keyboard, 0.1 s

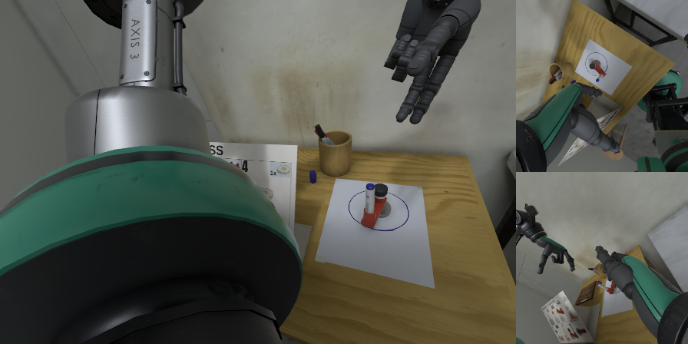R 296 217 109, -82 7 57, 57 3 82, 0, tips 64 96 80, 23 80 105, 5 84 111, -13 78 106, -31 68 91. L 163 131 285, -60 63 -49, -35 -76 -55, 96, tips 16 12 123, 24 -106 124, 6 -106 126, -10 -40 66, -21 -39 60. Base. Head 67 32. Camera 463, -12 59 80, 98 20 0

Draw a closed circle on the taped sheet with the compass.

esc
